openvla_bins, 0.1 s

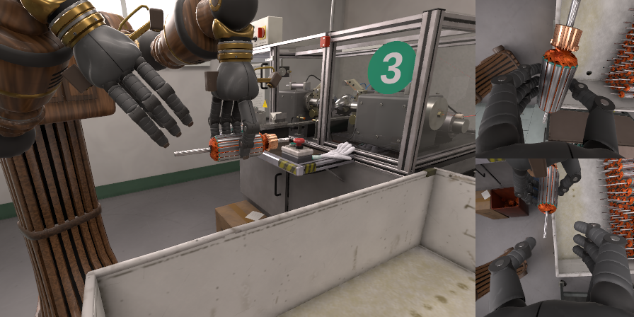R -112 -55 399, 54 69 49, 45 26 -86, 62, tips 0 -41 145, 23 39 147, 0 39 147, -23 39 147. L -1 -23 476, 2 95 30, 45 26 -86, 41, tips 0 29 144, 23 -26 146, 0 -30 147, -23 -33 147. Camera 1198, -3 -95 -30

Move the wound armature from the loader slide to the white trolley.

128 129 128 128 128 128 125 128 128 128 128 128 128 128 128 128 128 128 128 128 129 128 128 128 128 51 128 128 128 128 128 128 128 128 128 128 128 128
